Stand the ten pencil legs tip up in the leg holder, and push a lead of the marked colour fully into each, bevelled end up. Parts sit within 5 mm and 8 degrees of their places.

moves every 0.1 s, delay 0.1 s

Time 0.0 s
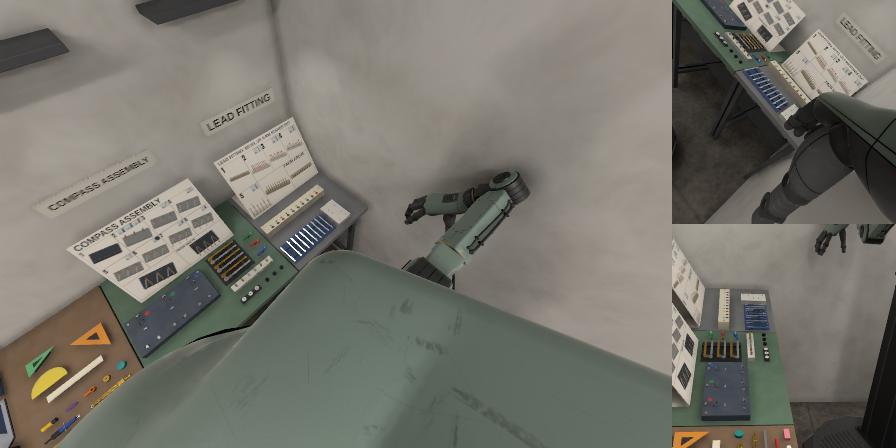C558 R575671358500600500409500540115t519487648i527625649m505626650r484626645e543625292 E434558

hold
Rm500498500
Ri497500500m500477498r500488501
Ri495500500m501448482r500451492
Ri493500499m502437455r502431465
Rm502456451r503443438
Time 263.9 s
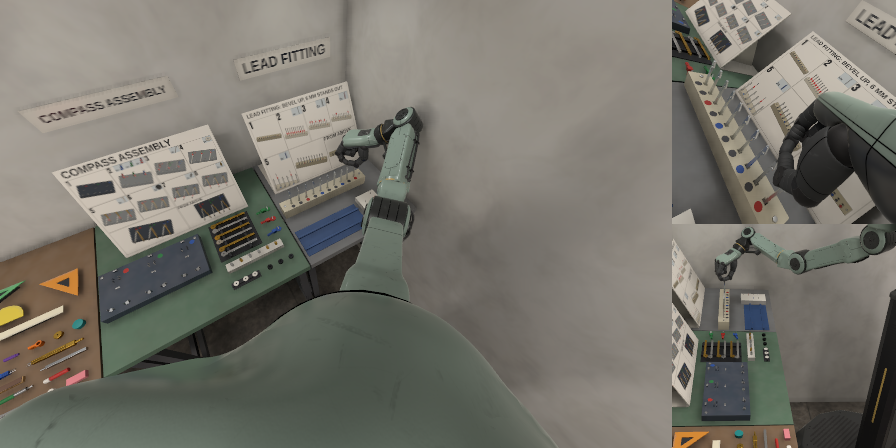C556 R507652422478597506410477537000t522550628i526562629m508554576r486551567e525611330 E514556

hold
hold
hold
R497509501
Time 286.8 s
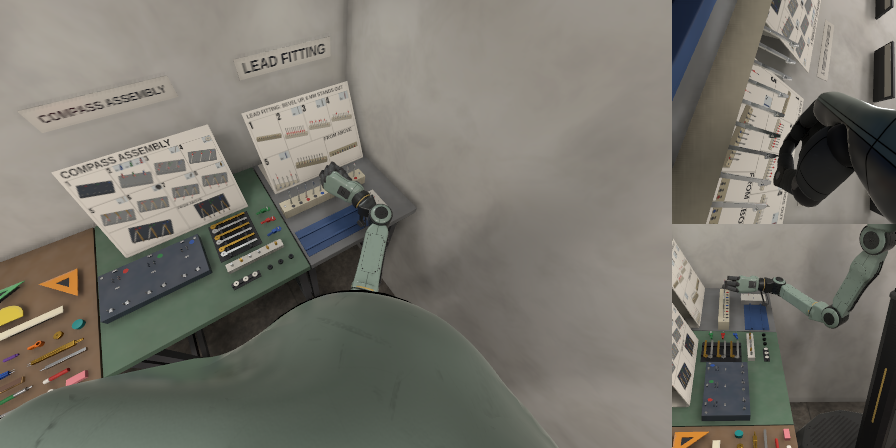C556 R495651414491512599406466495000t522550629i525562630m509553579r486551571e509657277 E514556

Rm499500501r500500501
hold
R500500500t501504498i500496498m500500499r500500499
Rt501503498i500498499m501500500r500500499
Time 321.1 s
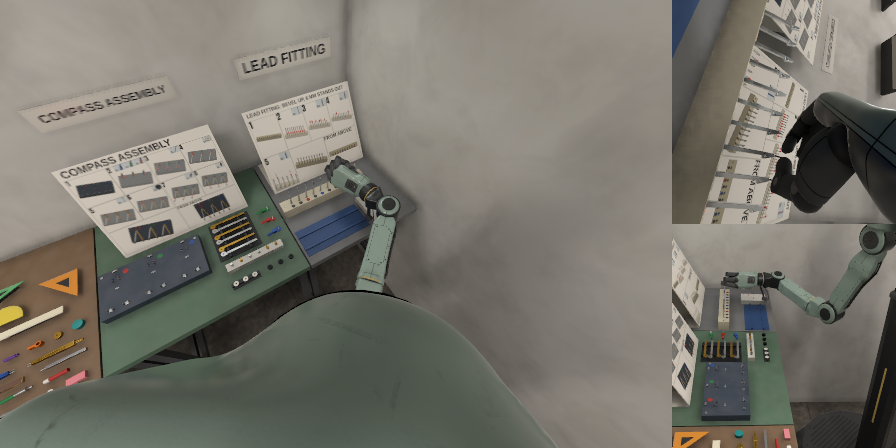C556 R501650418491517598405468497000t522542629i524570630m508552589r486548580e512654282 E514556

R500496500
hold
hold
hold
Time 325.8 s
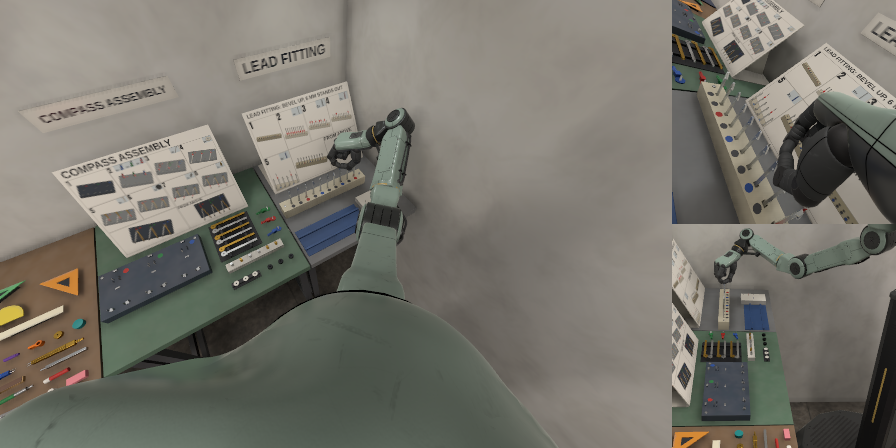C556 R500652418477597504408477531000t522550628i526562629m508555576r486552568e522615329 E514556

hold
R497509501
R496509501
hold
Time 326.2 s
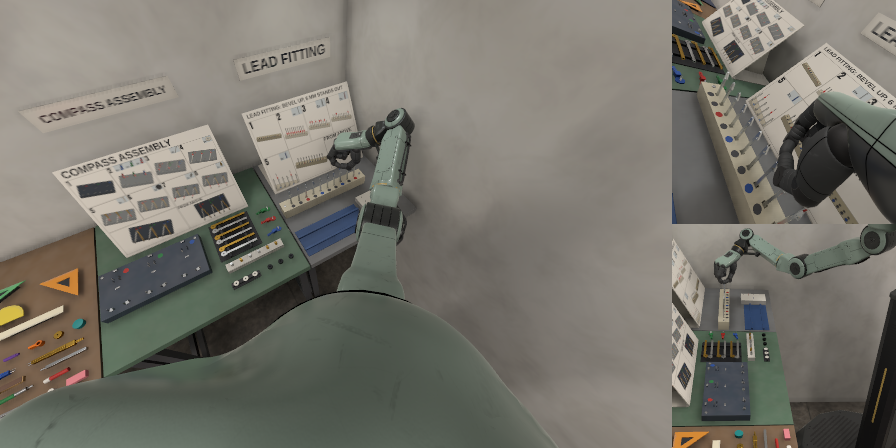C556 R500652418477597504408477531000t522550628i526562629m508555576r486552568e522615329 E514556

hold
R497510501t504519488i504482489
R498511501t503517490i503485491m500499501r500499500
R499512501t503514492i503487493r500499501
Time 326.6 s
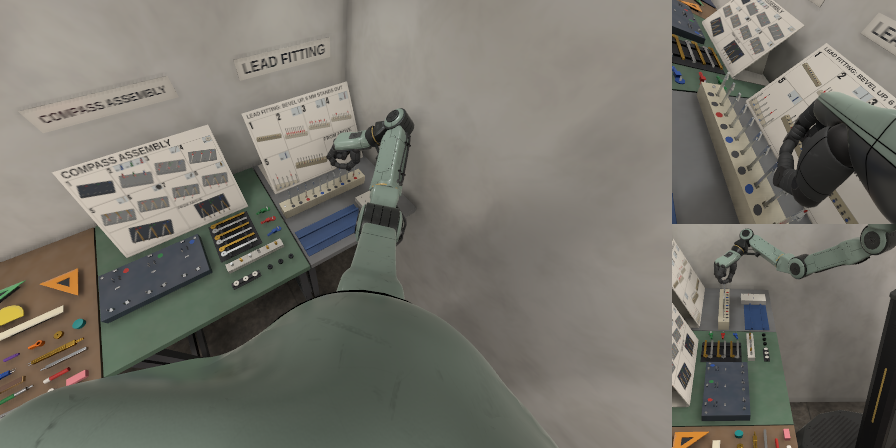C556 R500652418477597504408477531000t522550628i526562629m508555576r486552568e522615329 E514556

R500513501t502512494i502490495m500499502r500499502
R500514501t502509496i502492497m500499503r500499503
R500514502t501506498i501495499m500499504r500499503
R500514501t501505498m500500504r500499503
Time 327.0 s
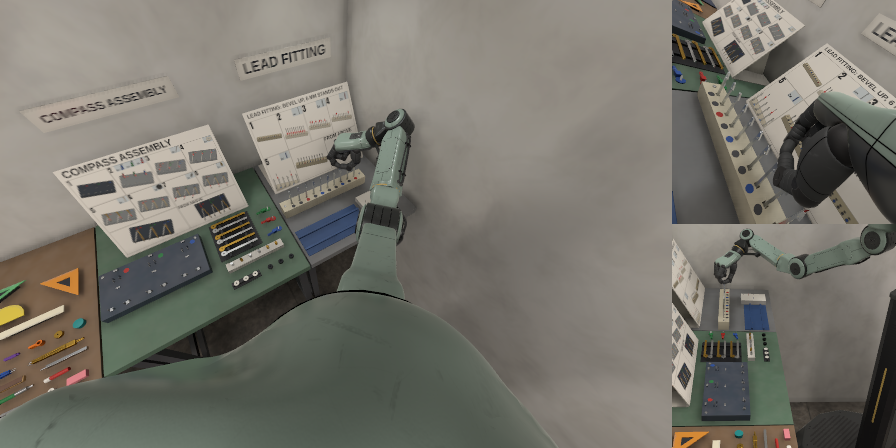C556 R500652418477597505408476530000t522550627i526562629m508553578r486551570e522615329 E514556

Rr500499503
Rt501507498i500494499
Ri500493498m500500501
Rt502508497i501493498
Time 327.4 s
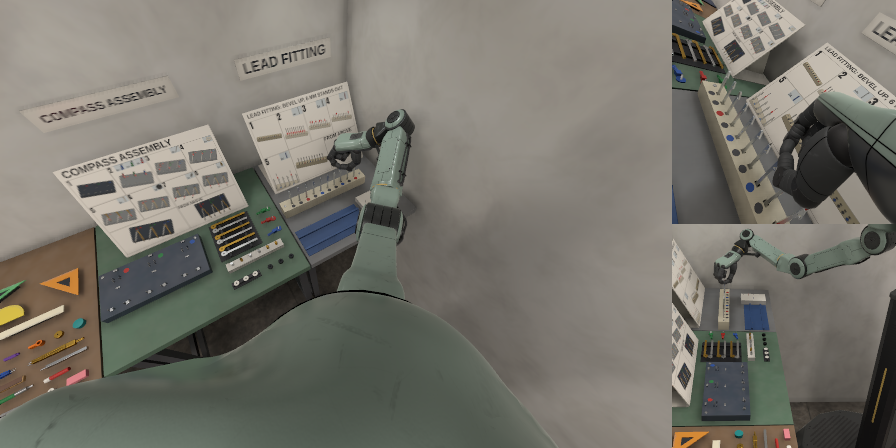C556 R501653418477597505408477530000t522549627i526562628m508553582r487549573e522615329 E514556

Rt502509497
Rt502509496i502492497
R498509501t502510496i501491497m500500499r500500499
R499509501
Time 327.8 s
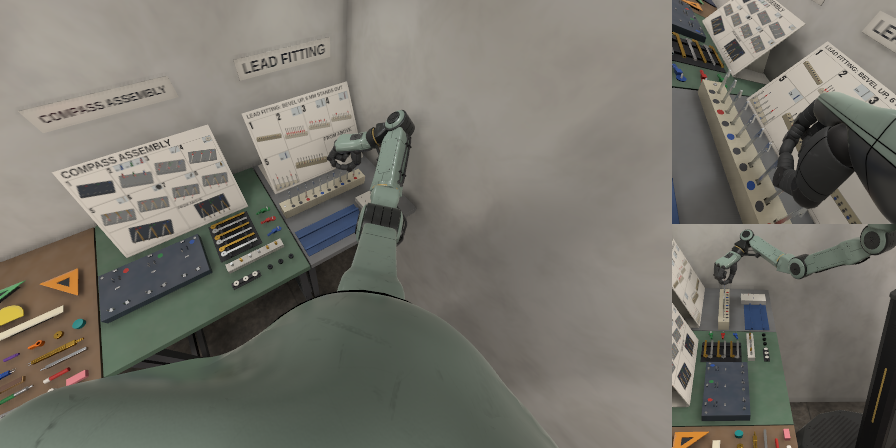C556 R501654418477597504408477530000t522549627i527562628m508553583r487549574e522615329 E514556

R500509501t501511495i500491496
R500510502i502490496
R500509502t502512494i502489495m500500499
Rt503513494r500501499
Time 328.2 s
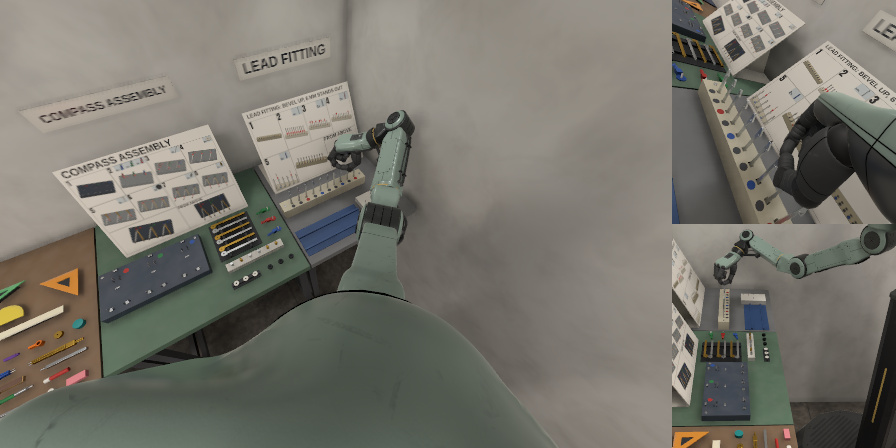C556 R501654418477597504408477530000t522549627i525562629m508553582r487549573e522615329 E514556

Ri502488494
Rt503514493i502488494m500500499
Rr500500499
R499508501t503514492i502487493
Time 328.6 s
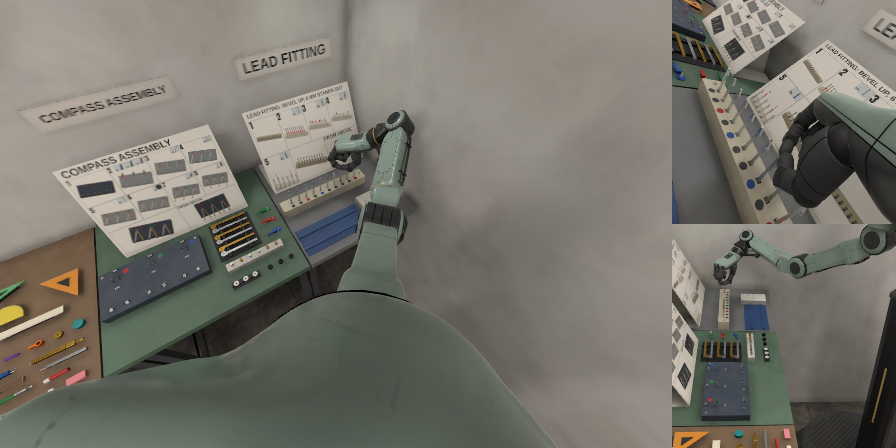C556 R501654418477597504408477531000t522550627i526562629m508553581r487550572e522615329 E514556

R498510501t503515492m500500499r500500499
R498512500i503486492
R499513501t503516491
R500513502t503517491i503485492m500500499r500500499
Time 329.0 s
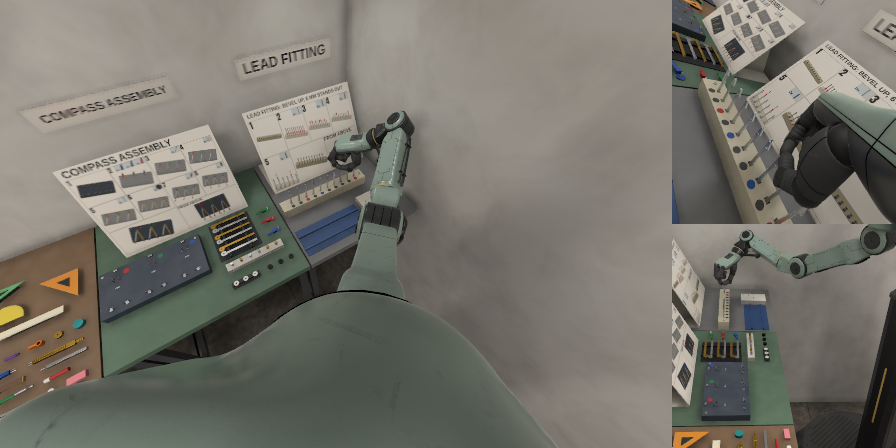C556 R501654418477597505408477530000t522549627i525562629m508553580r487550571e522615329 E514556

R501512502
R501512502i503484491
Rt503518490m500501499r500501499
Rt504519489i503483490
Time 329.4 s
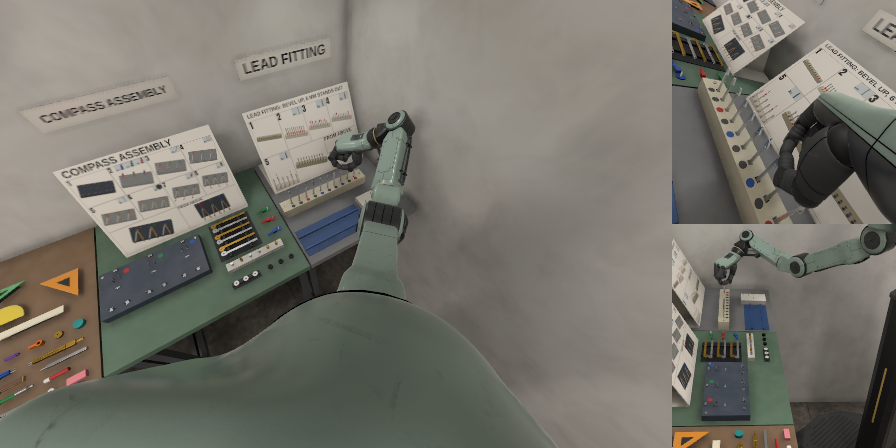C556 R502654419477597504408477530000t522550627i526562629m509553579r487550570e523614330 E514556

hold
Ri503482490m500500499
Rr500500499
R500506501t503516491i502485492m500500498
R500499500t503513494i502489495r500500499
R502489495500500500500t502510495i501491496r500501499
R506481490502500499500t502510495i501492496
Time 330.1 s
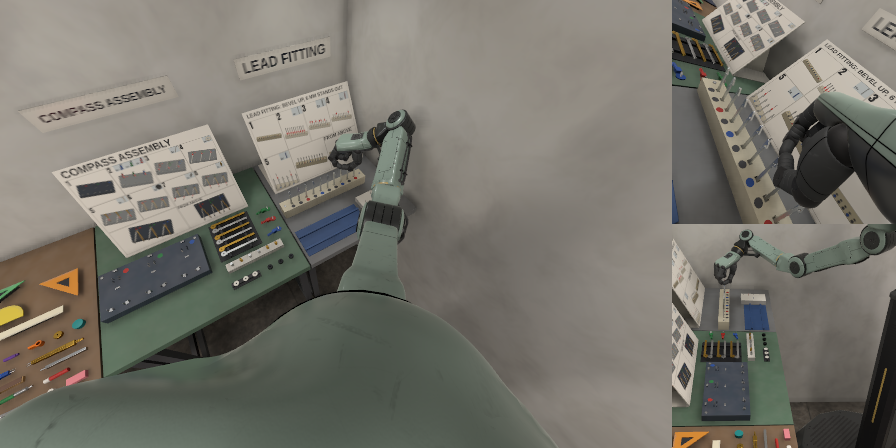C556 R502654418477597504408477531000t522549628i525562629m509554576r487551568e523614329 E514556

R510486486508500498500t502506496i501495497m500500502r500499502
R512499485515500498500t501499499i500502500m500500505r500497508
R514509483519500497500t501495500i499507501m500497510r500499508
R515513483521499496500t501495501i499507501m499499510r500498508
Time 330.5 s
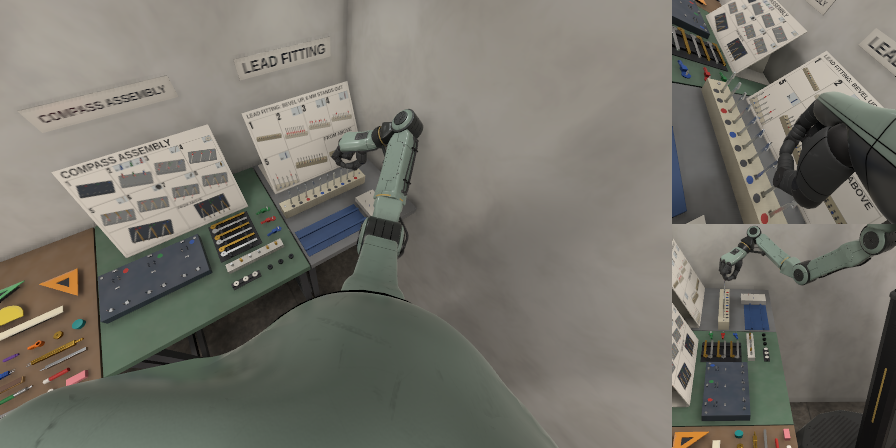C556 R506649413480597516407476528000t522548628i525563630m509554578r487550571e523624321 E514556

R516514481523499495500t500496501r500499505
R517515478526500495500m500500503
R518516477528500495500m500500502
R520518477529500494500
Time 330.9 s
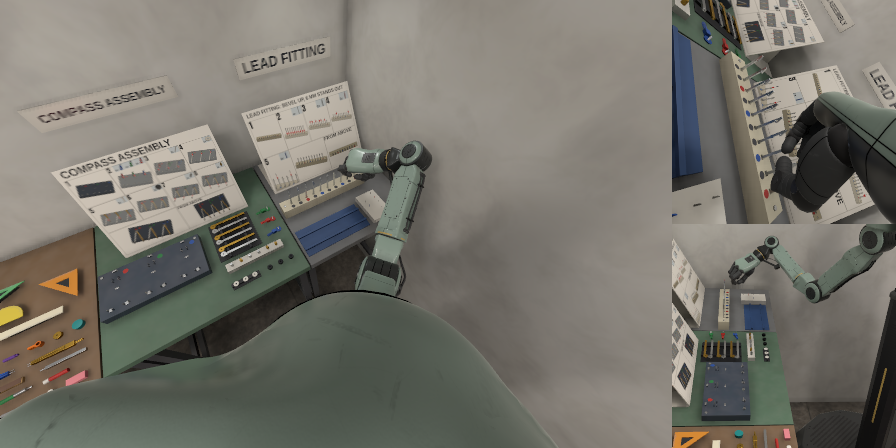C556 R513654406486586549405474519000t522544629i524570631m508552588r487549579e523642302 E514556

R520518477529500494500
R519518478528500494500
R518519480527500495500
R516521483525500496500
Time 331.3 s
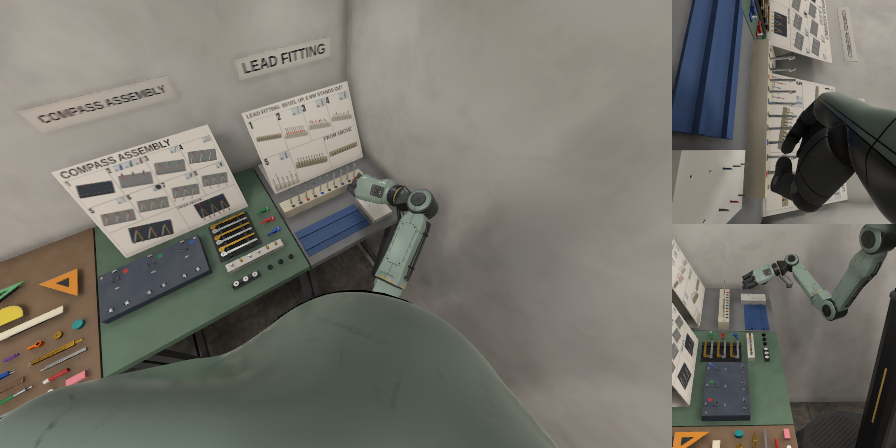C556 R522660397493558581403477508000t522543629i524570631m508552589r487549579e518655279 E514556

R513523486522500496500
R508521491517500497500
R503518497511501498500
R501511500506501499500
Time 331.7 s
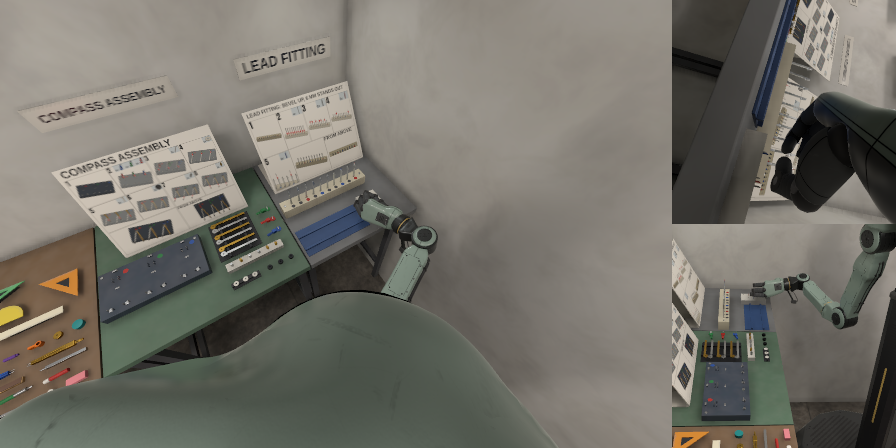C556 R527668392495529596402481500000t522543629i524570631m508552589r487549579e515659267 E514556

hold
R500501499
hold
hold
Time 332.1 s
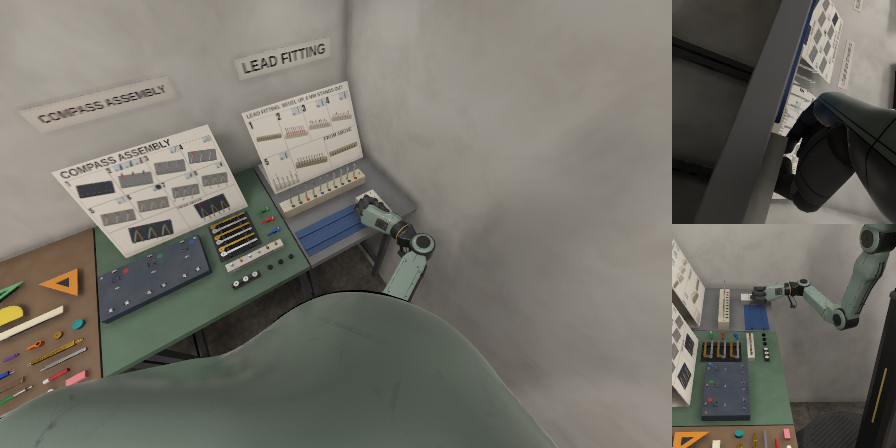C556 R528670392496524597402482500000t522543629i524570631m508552589r487549579e514659266 E514556

hold
R500502500
R500505500
R500506500
R499506501
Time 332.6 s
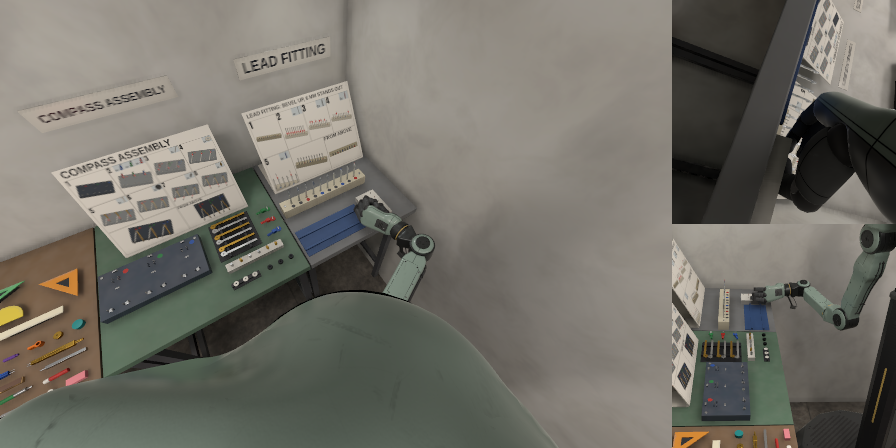C556 R528672392496524597402482500000t522543629i524570631m508552589r487549579e514659266 E514556

hold
R500503500
Rt502500500
Rt502504500i500496500
Rt502505500i501495500
Ri501495500
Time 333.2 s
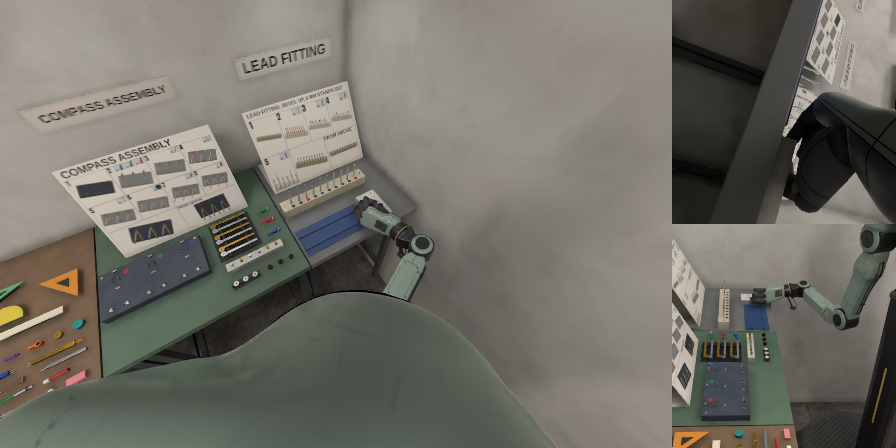C556 R528673392496524597402482500000t520544629i524569631m508552589r487549579e514659266 E514556

Rt502505500i501495500
Rt502500499i500499499
Rt502503498i500496498m500500499r500500499
Rt502504498i501495498m500500496r500500496
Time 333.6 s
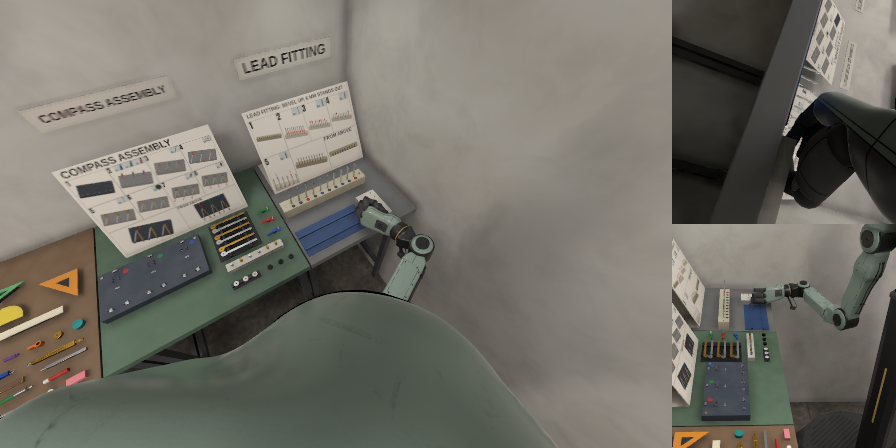C556 R528673392496524597402482500000t521548629i525565631m508552589r487549579e514659266 E514556

Ri501495498
Rt502503499i501497498m500500496r500500496
R499501500i500497498m500500496r500500497
R499498500m500500496r500501497
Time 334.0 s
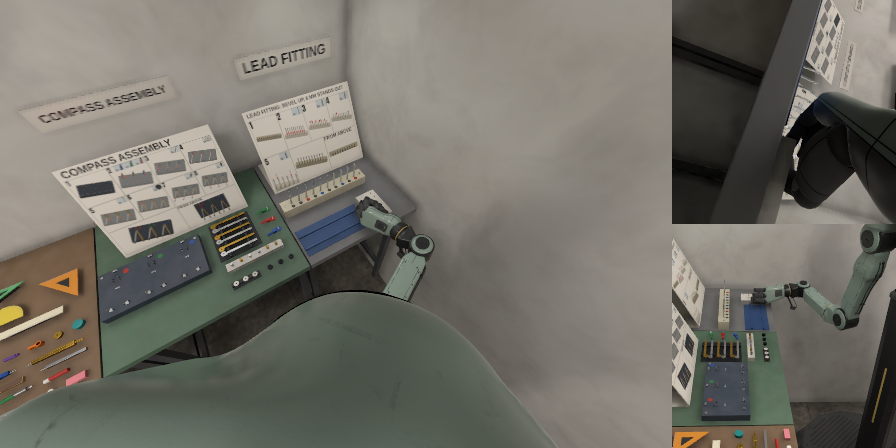C556 R528673392496524597402482500000t521549628i525563631m508552585r487549575e514659266 E514556

R499492500499500500500
R499482501496500501500m500501498r500501498
R493476502493500501500i500499500m500501498
R482475505492500500500t500502499m500500499
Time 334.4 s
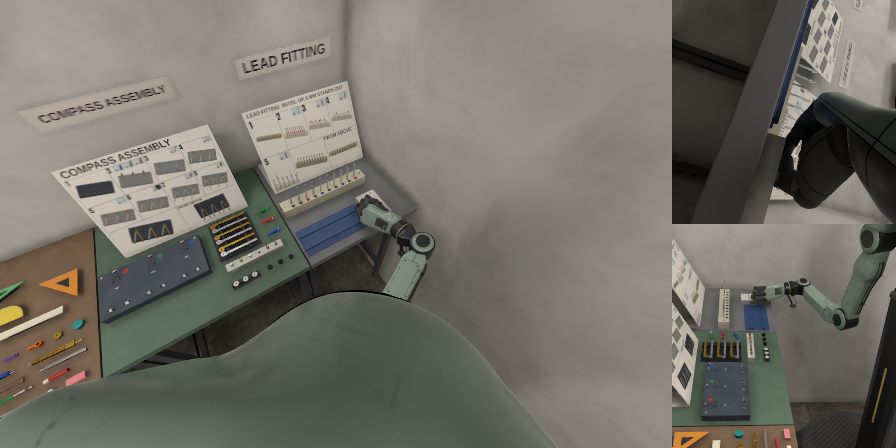C556 R527669392496527596402481501000t522549628i525562630m508553581r487550572e514659266 E514556

R469476508491500501500m500500501r500500501
R458476510490500501500
R453476511489499501500
R451475511489499501500t501502499
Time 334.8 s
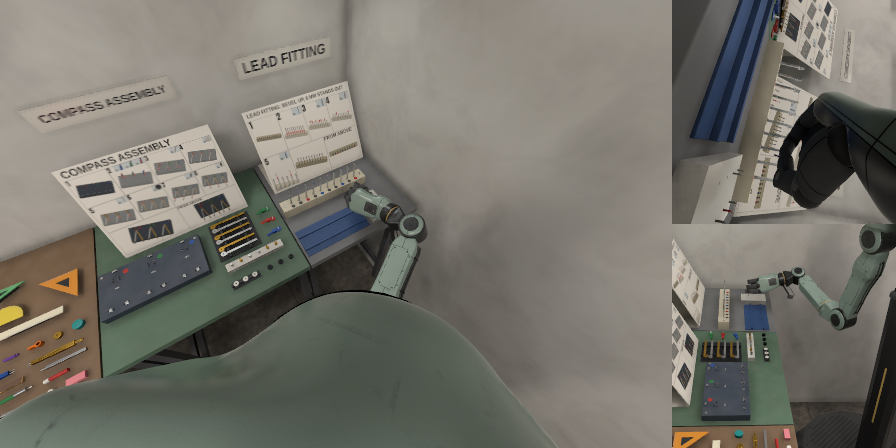C556 R515659395496540591402481504000t522549628i525562630m508553581r487550572e512659269 E514556

R452476511490500501500t501503499i500498499
R453478512490500501500m500500499r500500499
R459484517490499501500m500500498r500500498
R467494525490499501500t501503498i501497498
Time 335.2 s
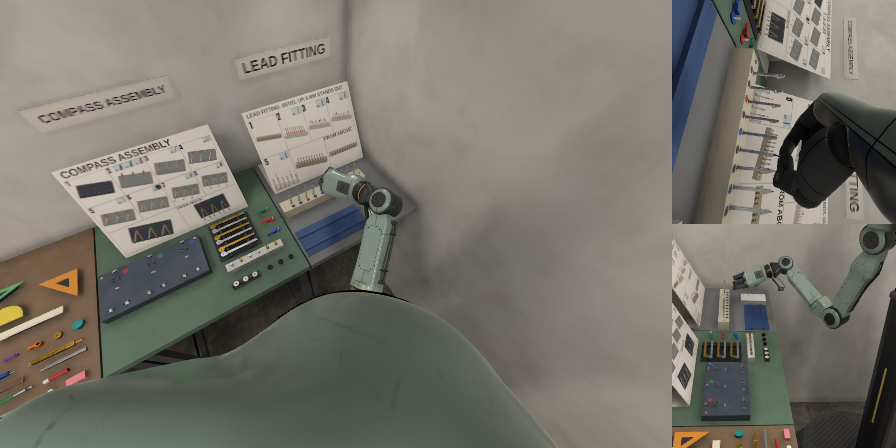C556 R494649400495555584402481507000t522549629i525562630m508553581r487550572e508657277 E514556

R478503524493499501500
R488508516496500501500
R496507507i500497499m500500501r500500501
hold
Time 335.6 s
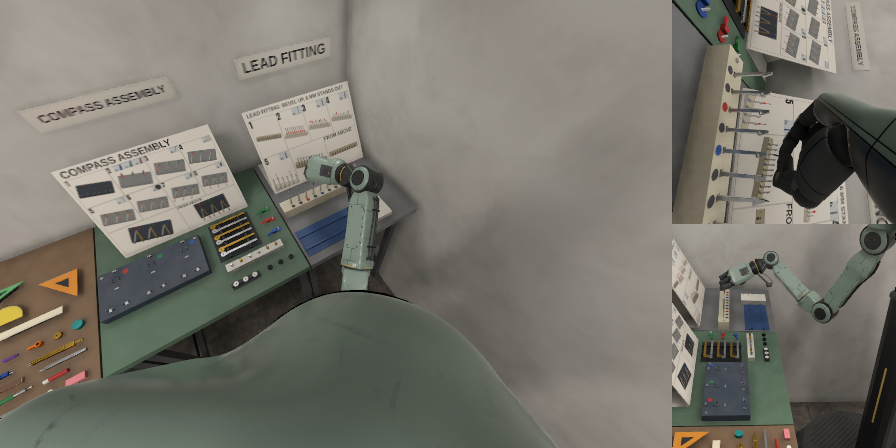C556 R483650408495564577402481509000t522549628i526562630m508553579r487550570e506652288 E514556

hold
R500501500500497500500t501502499i500499499
R500501500500495500500
Rm500500501r500500501
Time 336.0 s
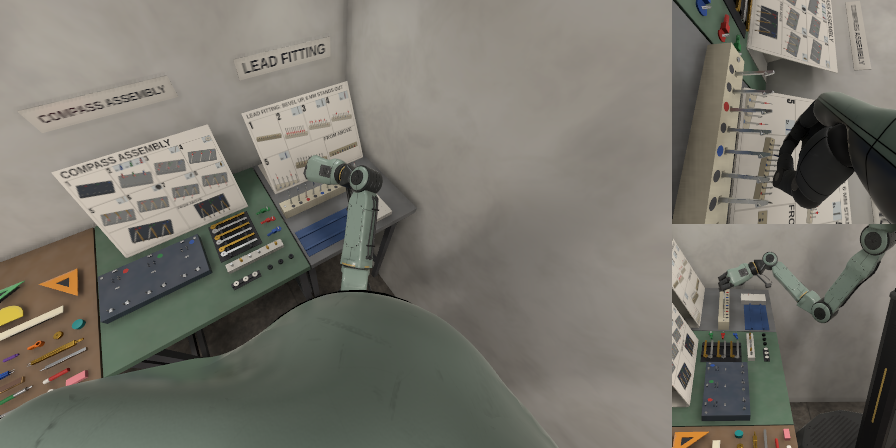C556 R483650409493564577402481507000t522548628i525562630m508553580r487550571e507652289 E514556

hold
hold
R500501499
R499502498
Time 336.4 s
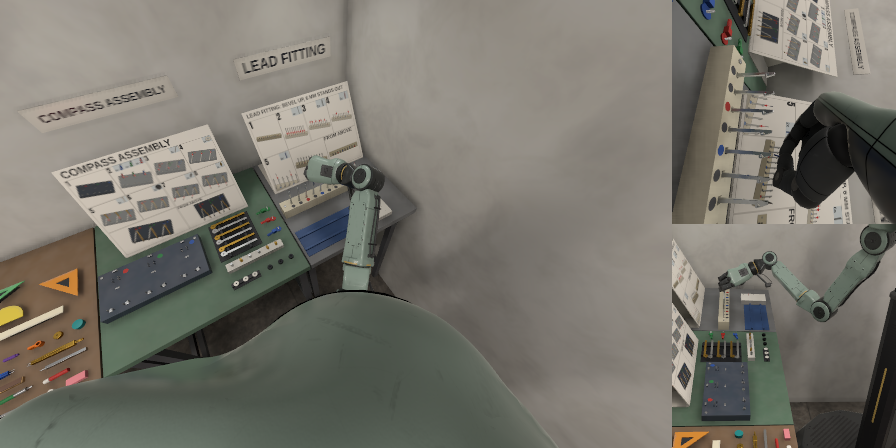C556 R483650409491564577402481505000t522549628i525562630m508553581r487550572e507652290 E514556

R500502499
R500502500
hold
R499501500
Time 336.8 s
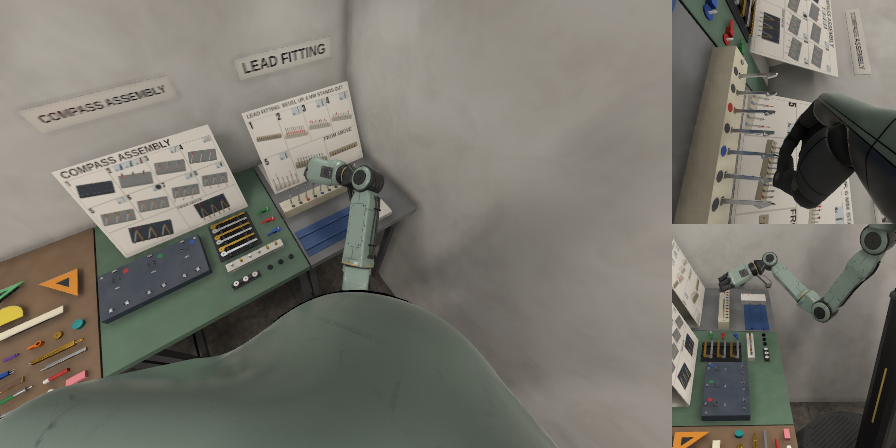C556 R482651408491564577402481505000t522549628i525562630m508553581r487550572e507652289 E514556

R499501501
hold
R501501499504500501500
R501501498508500502500
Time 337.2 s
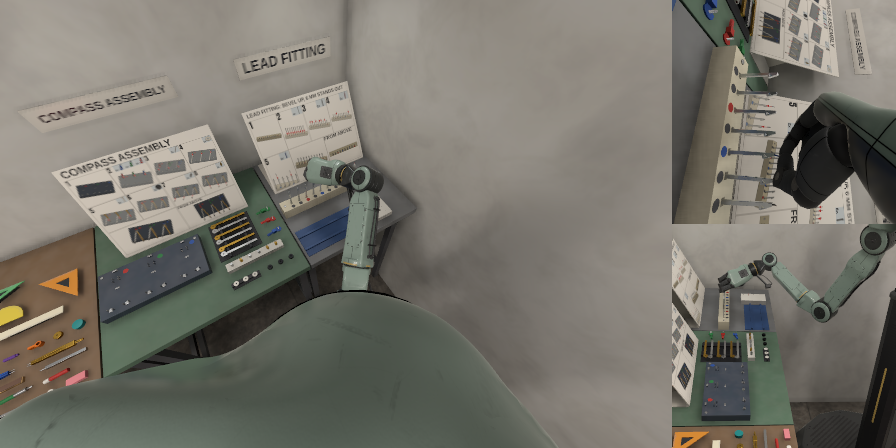C556 R482652409491563577402481504000t522549628i525562630m508553581r487550572e507652289 E514556

R500501497513500502500m500500501
R500501497516501503500t501503499i501498499
R500501496518501503500i501497499m500500499r500500499
R500501496518501503500m500500498r500500498
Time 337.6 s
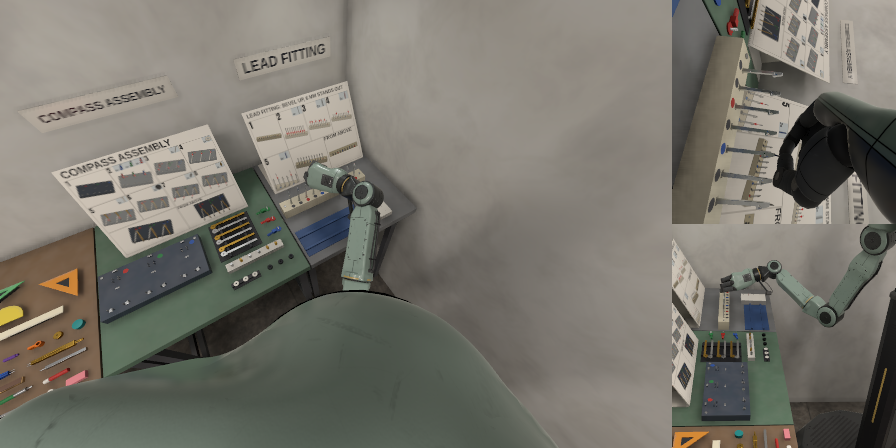C556 R482651408489546588403476501000t522549628i526562630m508553581r487550572e506655281 E514556

R501502496518501503500t500503498
R501502496517501503500
R501502496517501503500
R501503497515501503500t501504498r500500501
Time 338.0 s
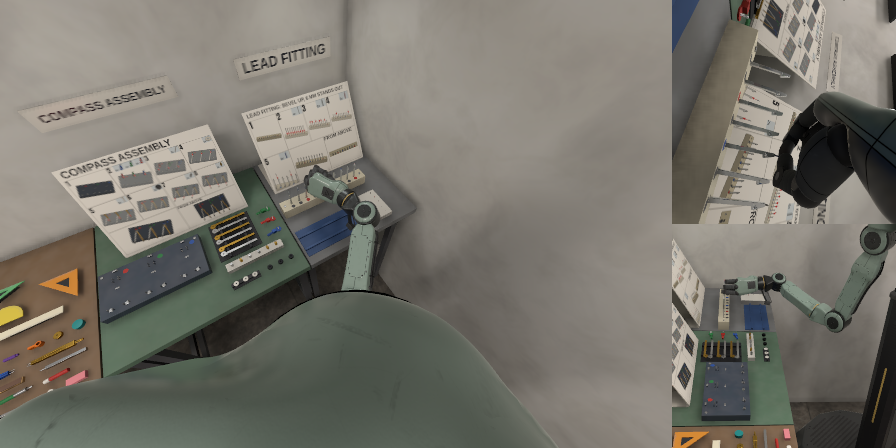C556 R482650407489522597404472495000t522549629i526562630m508553580r487550570e505658272 E514556

R501502498509500502500m500500501
hold
R500501500m500501500
Rt501502499i500498499
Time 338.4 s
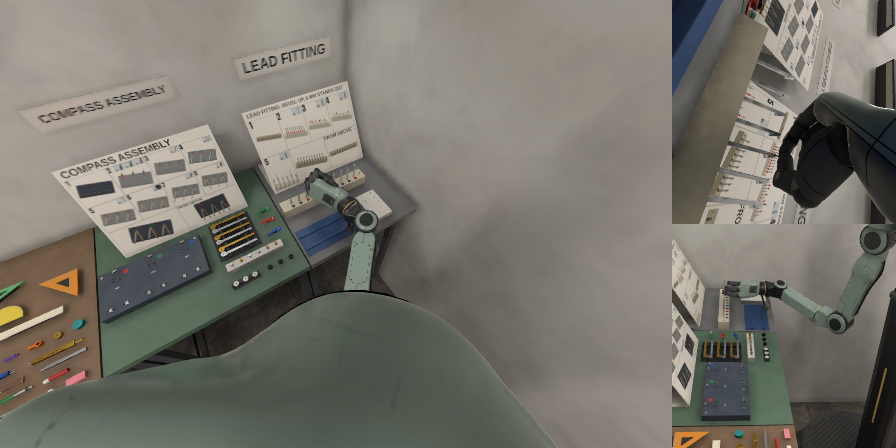C556 R483651406489510599405471492000t522549629i526562630m508553580r487550571e505659269 E514556

R500500500m500500501
R500499500r500500501
R499499500
R498499499
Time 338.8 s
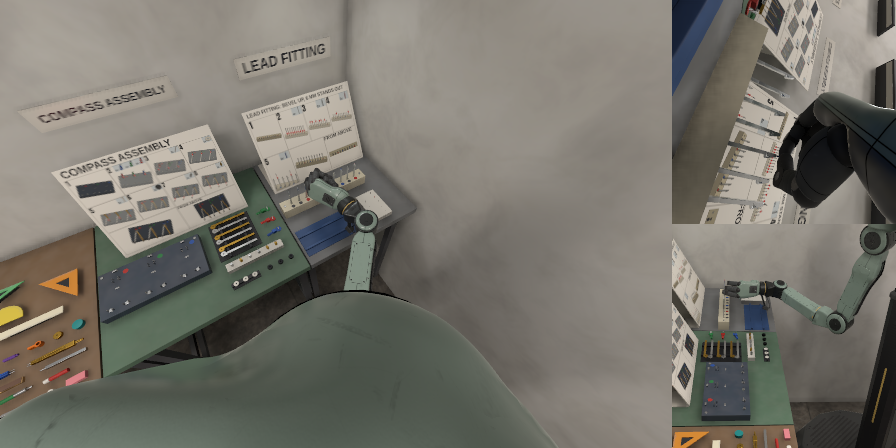C556 R483650406489511599405471492000t522549629i526562630m508553581r487550572e505659269 E514556

hold
hold
R500500500
hold
Rt501504498m500500501r500500501
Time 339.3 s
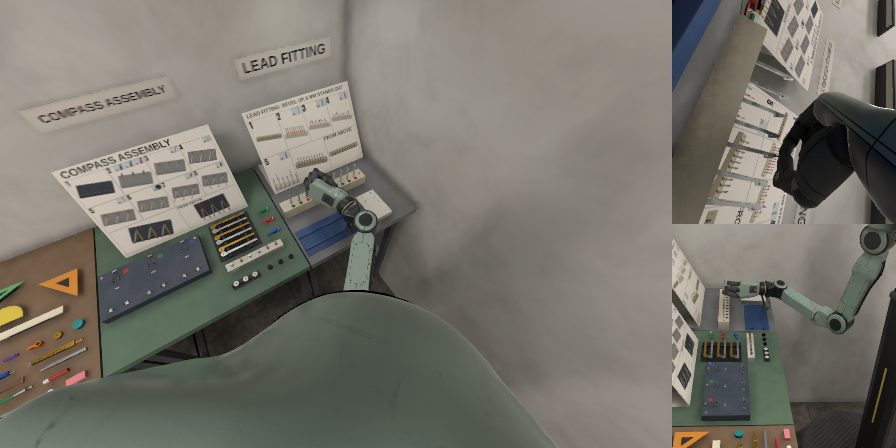C556 R482650406489510599405471492000t522549629i526562630m508553581r487550572e504659268 E514556

R500501500i500497499
R500502501m500500502r500499501
R501502501r500499501
R501502500
Rr500500501
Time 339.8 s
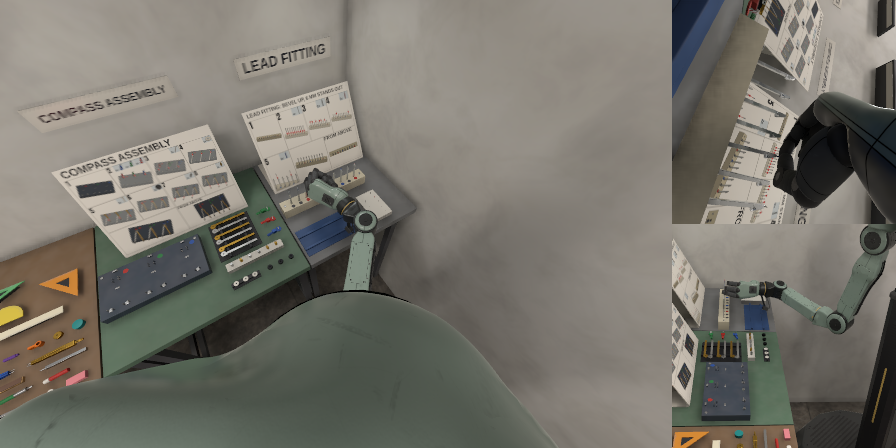C556 R482651406489510599405471492000t521549629i525562631m508553583r487549573e505659269 E514556

R499502501t501503499i500498499
R499502501t500501500i500499500
Rt500499500i500501500r500500499
hold
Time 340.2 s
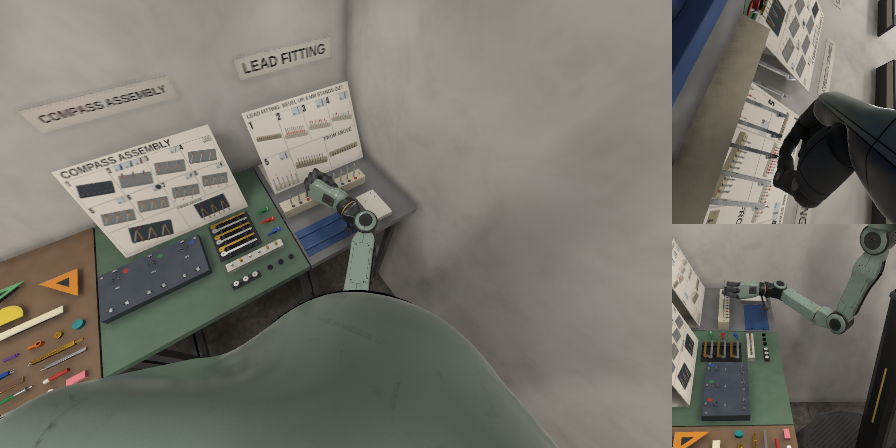C556 R482651406489510599405471492000t521549629i525562631m508553583r487549574e504659269 E514556

Rt500498500i500501500
Ri500501500
Rt500496500i499505500m500500502r500500503
Rt501494500i499507500m500499504r500499504
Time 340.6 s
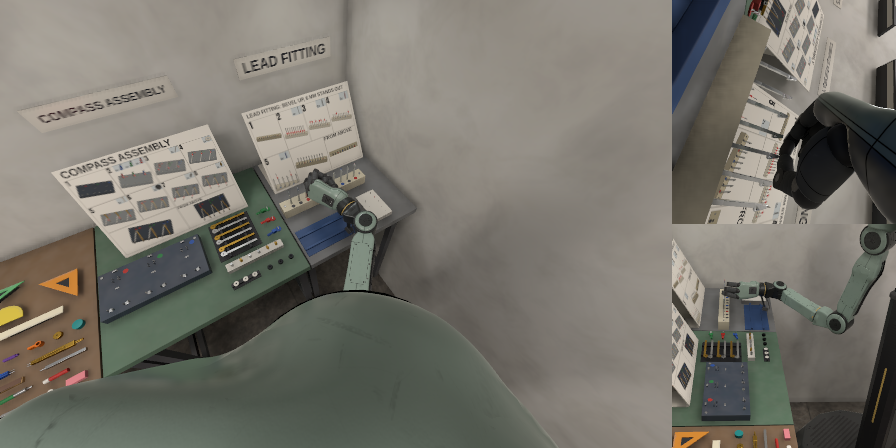C556 R482652406489511599405471492000t521547629i525563631m508553583r487549573e504659269 E514556

Rt501496500i499506500m500499504r500499505
Rm500500503
Rm500500502r500500502
R500498500m500500502
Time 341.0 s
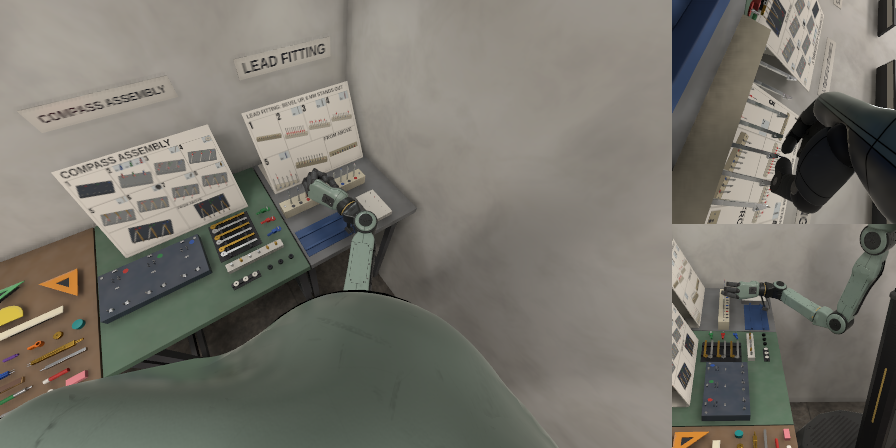C556 R482652406489510599405471492000t522542629i524570631m508552588r487548579e504659269 E514556

R500495500
R500493500
R500492500
R500494500
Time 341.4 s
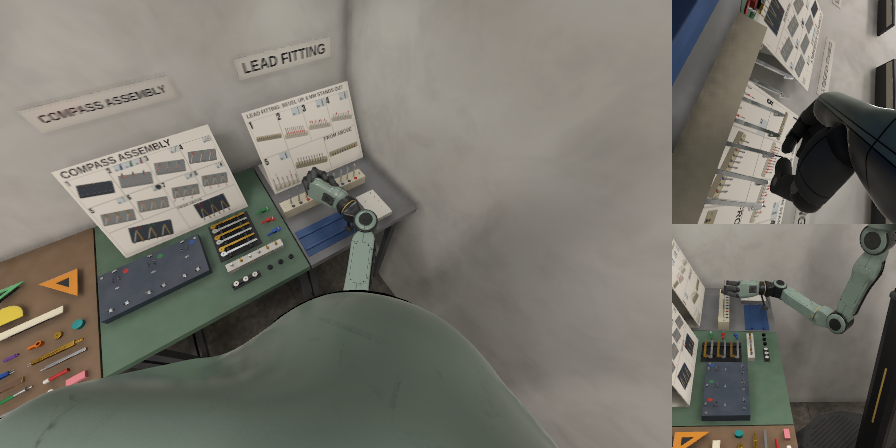C556 R482650406489511599405471492000t522542629i524571631m508552589r487548579e505659269 E514556

R500496500
hold
hold
hold
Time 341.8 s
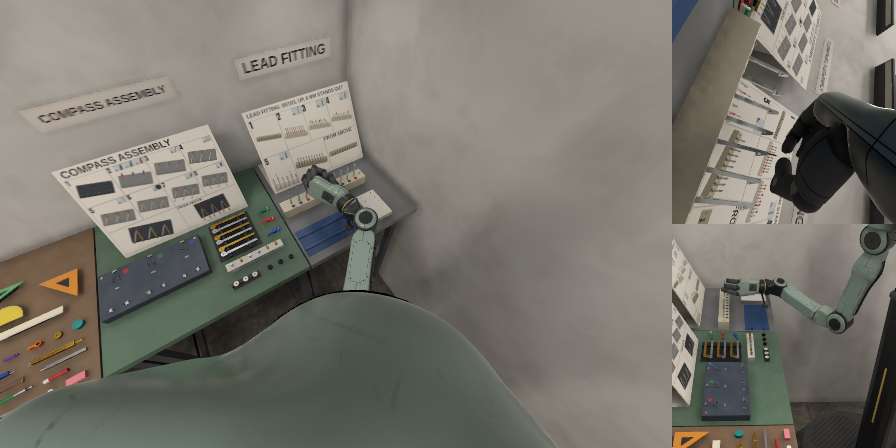C556 R482648406489511599405471492000t522542629i524571631m508552589r487548579e505659269 E514556

R500500500496500500500t500504500i500496500
R500499500491500501500t500505500i501495500
R500497501486500501500t500505500i501495500
R500497501481499502500t500504500i501495500
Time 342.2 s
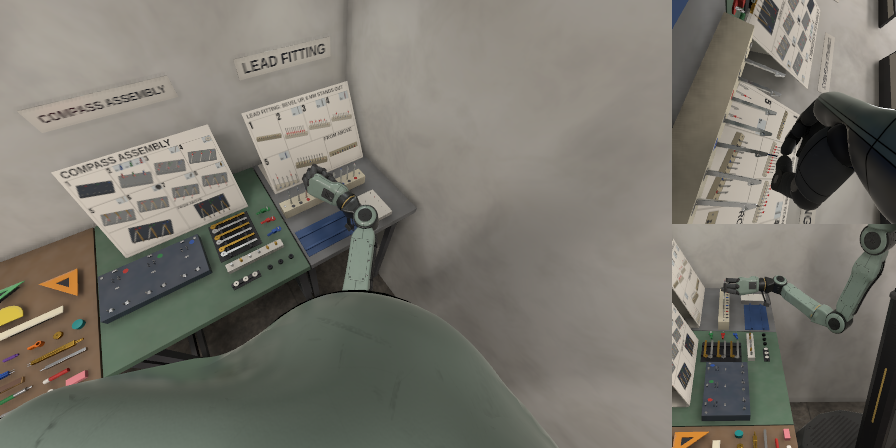C556 R482648406488519597405470495000t522546629i525567631m508552589r487548579e505659270 E514556

R500497501477499502500t500504500
R501497502475499502500t501505497i501495497m500500499r500500499
R501496502473499502500t502513492i502487492m500500497r500500497
R501496502470499503500t504520486i504480486m500499496r500500496
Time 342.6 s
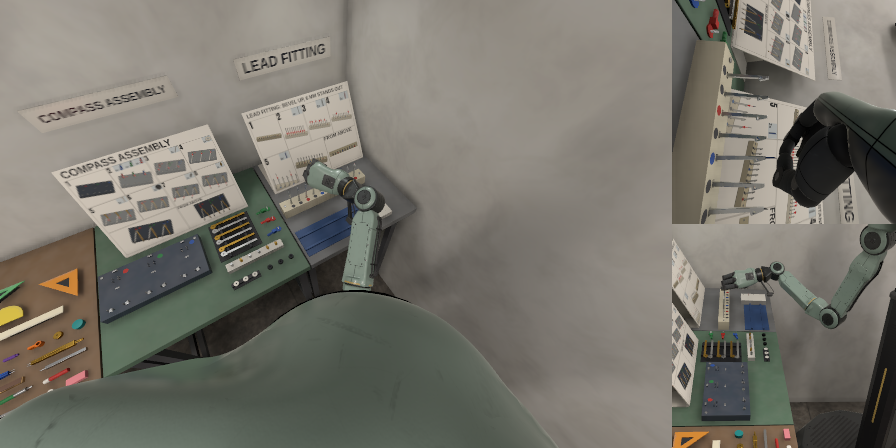C556 R482648406486551585406467505000t522549629i526563631m508552589r487548579e506656278 E514556

R501497503469499503500t504522485i504478484m500500496r500500496
R501497504468498503500m500500496r500500497
R500497504468498503500m500500496r500500497
R500498503468499502500t504521487i504480486m500500496r500501497
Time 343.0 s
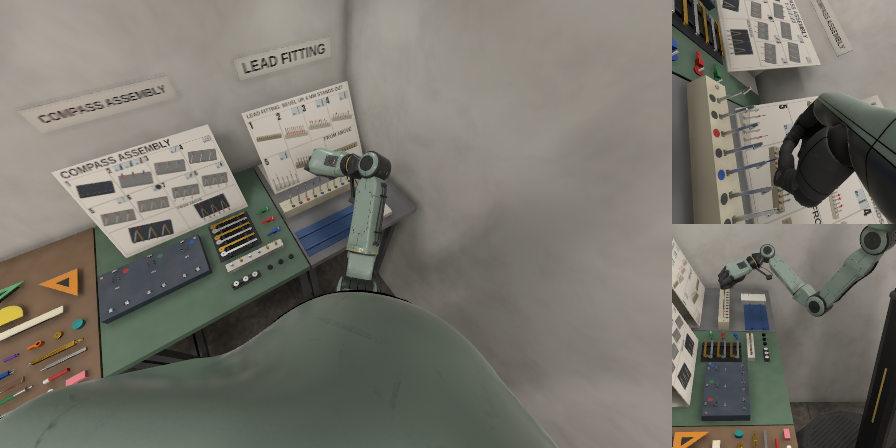C556 R482648406482583552407468518000t522550628i526562630m508552583r487548574e509648296 E514556

R500498503470499502500m500500496r500501497
R500498503474499502500m500500496r500501497
R500500502478499502500t504520488i504481487m500501497r500501497
R499504502487499501500r500501498
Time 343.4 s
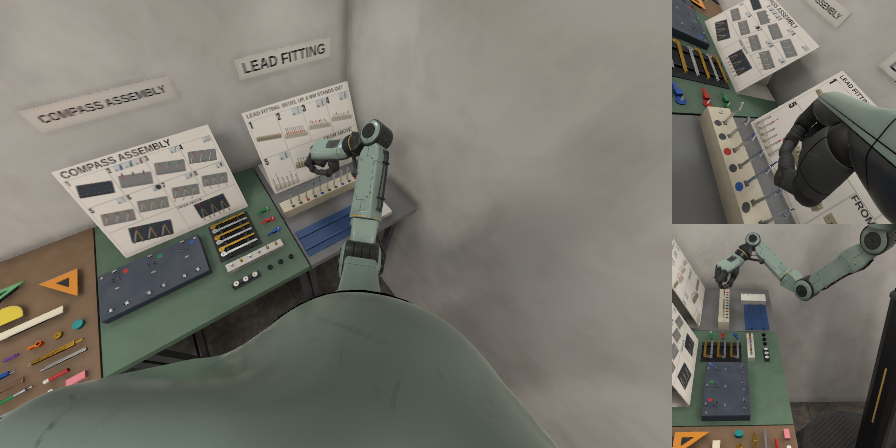C556 R482649405478597513408475529000t521551628i526562630m508552578r487550570e512634314 E514556

R499507503494500501500t504519488m500501499r500502499
R499505502498500500500i504482487
hold
Ri504481487
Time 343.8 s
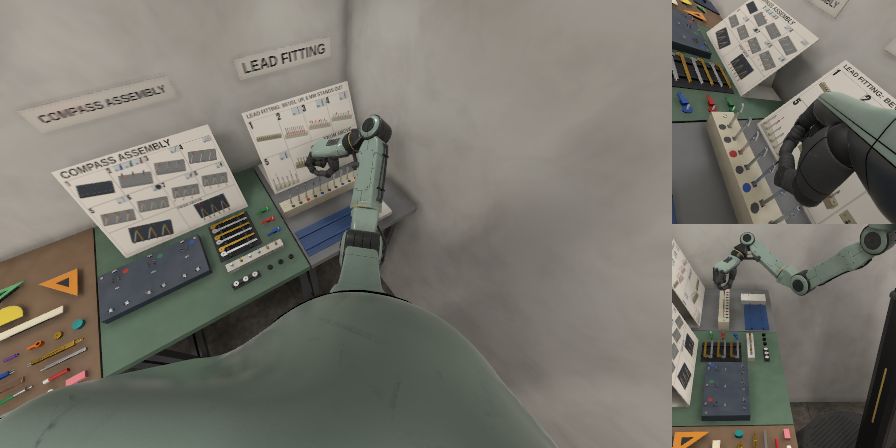C556 R482651406477597503408477531000t521551628i525562630m508553577r487552568e512629319 E514556

hold
hold
Ri504482487
hold
hold
Ri504481487
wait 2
R500502500i504482487
R500503500
R500503500
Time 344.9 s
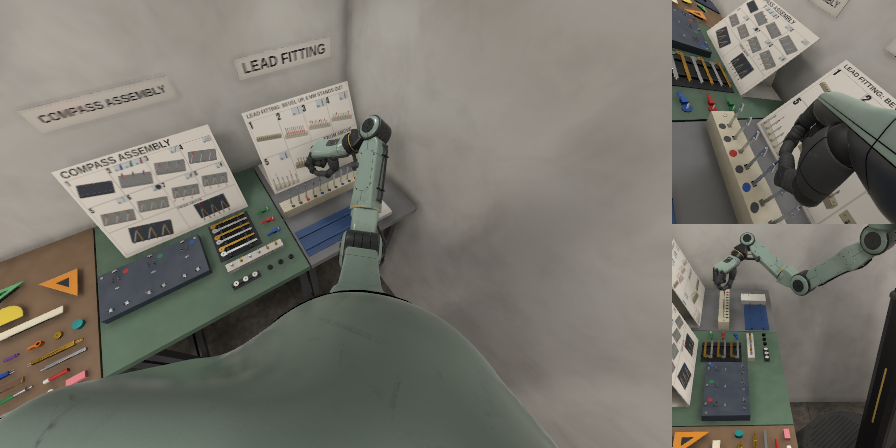C556 R482651406477597503408477531000t521551628i525562630m508553577r487552568e512629319 E514556

R501502500t505521486i505479485
R501502500
R501503500t504519488i504482487
R500505499t504516490i504484489
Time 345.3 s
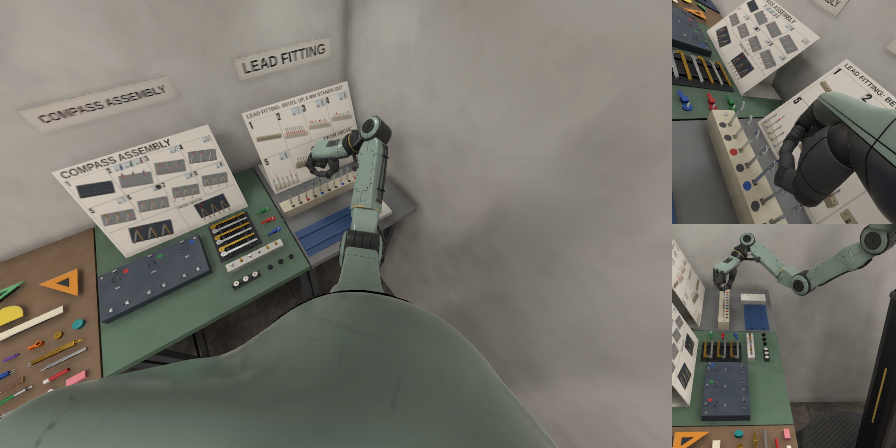C556 R482652406477597504408477531000t521551628i525562630m508553577r487552568e512629319 E514556

R500507499t504513493i503486492m500500501r500499501
R499509499t503511495i502489494m500500502r500499502
R498510499t503508496i502491495m500500503r500499502
Rt502505498i501494497m500500503r500499503
